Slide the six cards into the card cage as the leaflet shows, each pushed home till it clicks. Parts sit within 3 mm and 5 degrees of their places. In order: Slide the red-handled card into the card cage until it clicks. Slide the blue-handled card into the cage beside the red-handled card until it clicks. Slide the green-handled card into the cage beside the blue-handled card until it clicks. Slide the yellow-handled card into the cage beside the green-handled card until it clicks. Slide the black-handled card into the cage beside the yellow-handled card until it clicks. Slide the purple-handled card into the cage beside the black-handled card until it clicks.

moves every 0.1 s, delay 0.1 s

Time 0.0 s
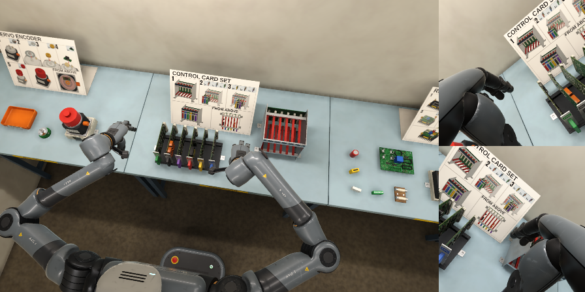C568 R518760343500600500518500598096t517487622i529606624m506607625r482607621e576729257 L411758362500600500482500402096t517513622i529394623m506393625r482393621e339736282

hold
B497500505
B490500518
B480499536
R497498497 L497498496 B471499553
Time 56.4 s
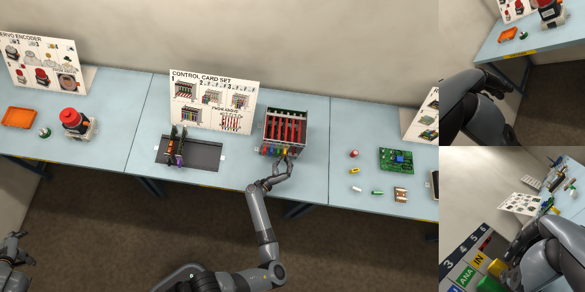C568 R576812362521492597597491478009t517533623i525559624m506558624r487557620e549791239 L323782265500600500555500416096t517513622i529394623m506393625r482393621e325760158

R465502472t500493501e499503478
R452503486500500501500m500506500e494509492
R446505495499499502500r500503501e490514501 L499501501
R444505498e488515505
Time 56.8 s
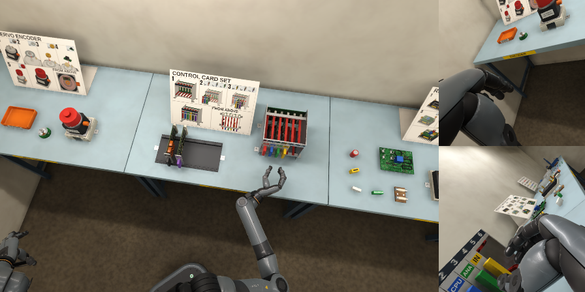C568 R562813350521493597597492478027t517524623i525569624m506568624r485568620e549792230 L323782265500600500554500416096t517513622i529394623m506393625r482393621e324761158

R445504498500499501500e486516508 L499500499
R445503497500499501500e485517509
R445504497499499501500e484517510
R446504497499499501500e482517511
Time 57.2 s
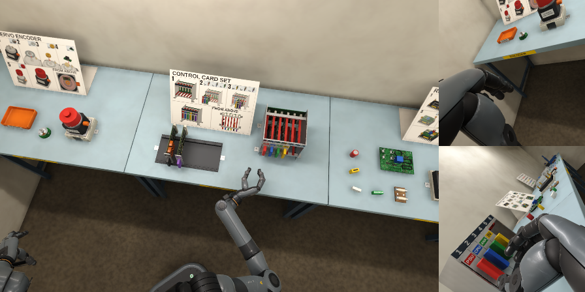C568 R538815349521495598598494479028t517524624i526569624m506569624r485570621e543799233 L323782265500600500554500416096t517513622i529394623m506393625r482393621e325760158

R446504497500499501500e480517512
R447504496500499502500e478518513
R447504496499499502500e476517514 L500500499
R447504497e474516514
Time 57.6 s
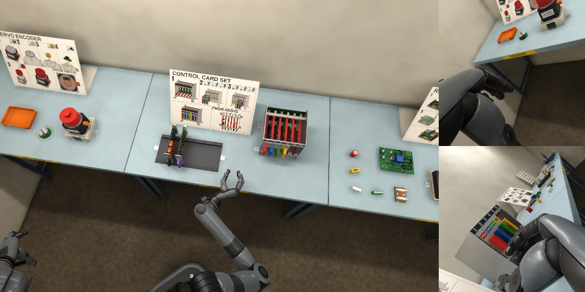C568 R515817347520496598598496480028t517524624i526569624m506569624r485570621e534806238 L323782265500600500554500416096t517513622i529394623m506393625r482393621e325760158

R447504497499499501500e471516515
R446505497499498501500e470515514
R447504497500498501500e463517508
R447503498500499502500e455518502
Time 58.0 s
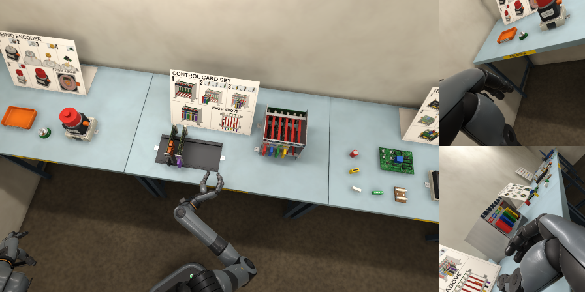C568 R491819346518499598598497482028t517524624i526569624m506569624r485570621e522813245 L323782265500600500554500416096t517513622i529394623m506393625r482393621e325760158

R447503500499499502500e449516498
R446503502e451511504
R447503505e456505514
R447502508e462499524
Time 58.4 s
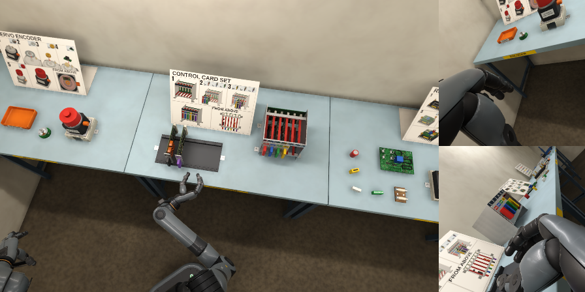C568 R468820346517500598598499483028t517524624i526569624m506569624r485570621e501820246 L323782265500600500554500416096t517513622i529394623m506393625r482393621e325760158

R450501511e463495527
R454501511e463493523
R464500509
R475499507
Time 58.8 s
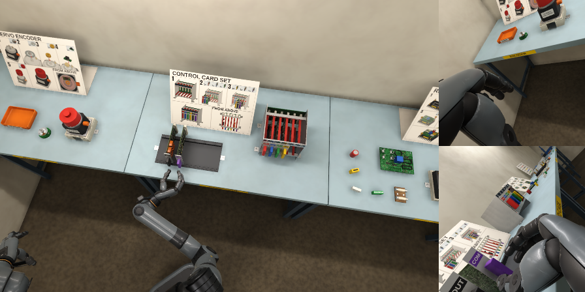C568 R446821350517499598598499483028t517524624i526569624m506569624r485570621e484818256 L323782265500600500554500416096t517513622i529394623m506393625r482393621e325760158

R488499504
hold
hold
hold
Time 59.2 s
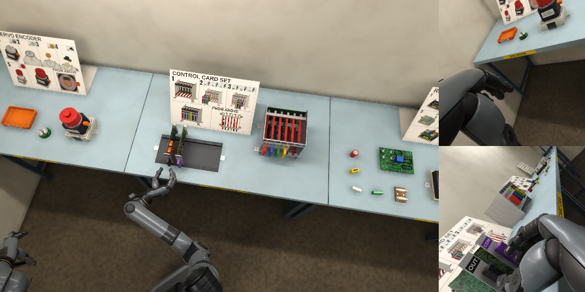C568 R439821352517499598598499483028t517524624i526569624m506569624r485570621e477817259 L323782265500600500554500416096t517513622i529394623m506393625r482393621e325760158

hold
hold
R501501500
hold
hold
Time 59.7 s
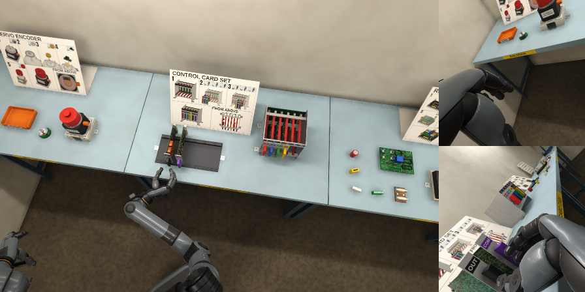C568 R440821352517499599599499483028t517524624i526569624m506569624r485570621e478817259 L323782265500600500554500416096t517513622i529394623m506393625r482393621e325760158

hold
R501500507t500506500i500496500m500495500r501494500
R502500514499499501500
R503500517i500496500r501494500
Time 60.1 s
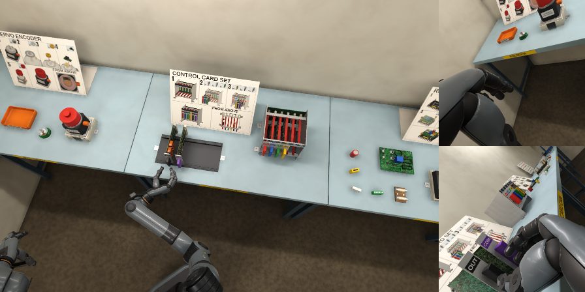C568 R440821354517500599599500483024t517527624i525567624m506567624r486567621e477817259 L323782265500600500554500416096t517513622i529394623m506393625r482393621e325760158

R503501516t500505500i500496500m500495500r501494500
R503500513t499504500i500496500m500495500r501494500
R502500509t499504500i500496500m500495500r501494500
R501500505t500499500i500496500m500495500r501494499
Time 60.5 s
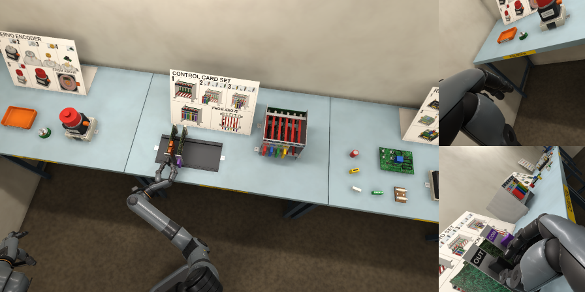C568 R441821360516500599599500484013t517532624i525562624m506561625r486560621e476815263 L323782265500600500554500416096t517513622i529394623m506393625r482393621e325760158

R500500503i500496500m500495500r500499499
Ri500496500m500495500
Ri500495500m500499500
Ri500495500m500501500
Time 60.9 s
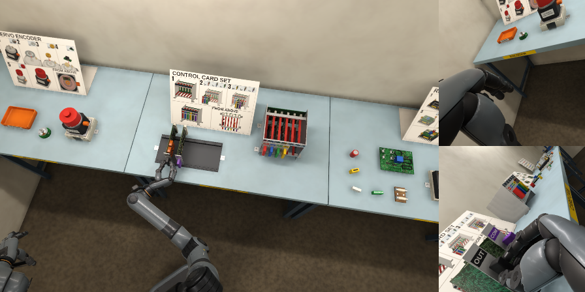C568 R441822361516501599599500484010t517530624i524558625m506556625r486558621e476815264 L323782265500600500554500416096t517513622i529394623m506393625r482393621e325760158

Ri500495500
Rt501511497i500495498m500496498
Rt504532488i499485493m500490496r500497499
Rt507547473i498475485m500485492r500494498
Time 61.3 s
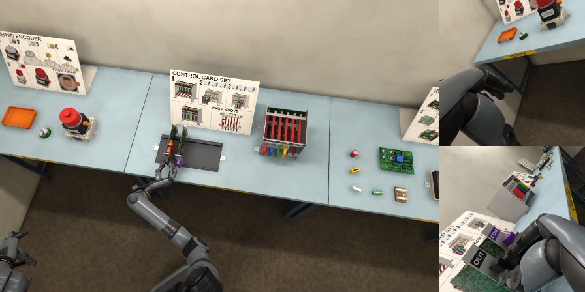C568 R441821361516501599599500484008t517531624i524555625m506556624r486558621e476815264 L323782265500600500554500416096t517513622i529394623m506393625r482393621e325760158

Rt508550469i498471483m500484492
R501498500501500499500t509549468i498470482m500483491r500494498
R500491499503501496500t509548469
R499480497505503494500
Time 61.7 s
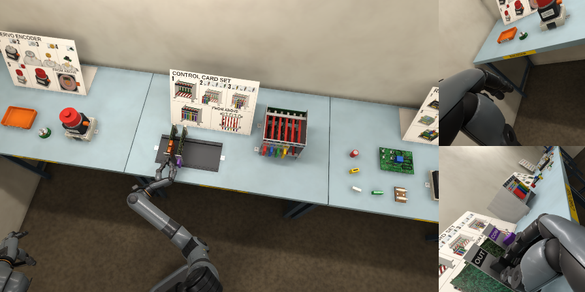C568 R441821361517499599599499483005t516534623i524555624m506556624r487557620e476815264 L323782265500600500554500416096t517513622i529394623m506393625r482393621e325760158

R498467493505503495500e504498505
R498457487504501496500e508499503
R498452483e509501499
R499450481e507502499
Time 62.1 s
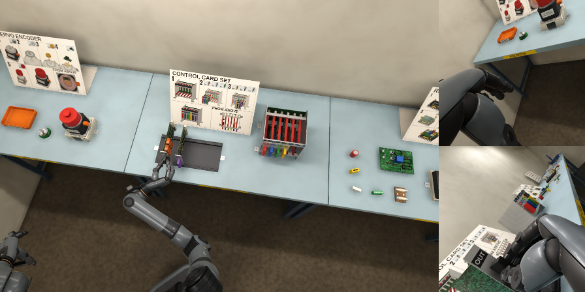C568 R440806358519493598598493481005t516534623i524555625m506556624r487556620e478814265 L323782265500600500554500416096t517513622i529394623m506393625r482393621e325760158

R504452480e508502499
R512456481e511503495
R528470484e516509482
R544486487e527512475
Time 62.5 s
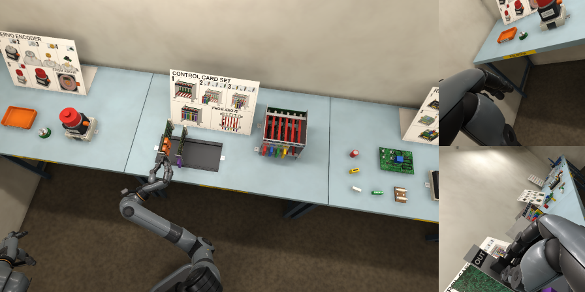C568 R443786349518494598598493481005t516534623i524555625m506556624r487556620e482815263 L323782265500600500554500416096t517513622i529394623m506393625r482393621e325760158

R552498488e533511470 L501499500
R552505488e532509464
R550512486501501499500e532505463
R548515485
